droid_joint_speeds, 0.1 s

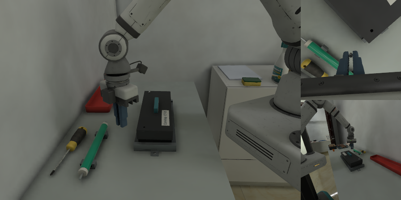R joints -72 37 99 0 44 -42, 226 529 91, 0 0 -100, -91 -41 0, 8. Torso joints 549. Base. Camera -323 661 422, 84 -35 -43, -39 -92 -2

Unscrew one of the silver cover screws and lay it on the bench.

[0.00, 0.30, 0.03, -0.01, -0.32, 0.13, 1.00, 0.000, 0.000, 0.000, 0.00]
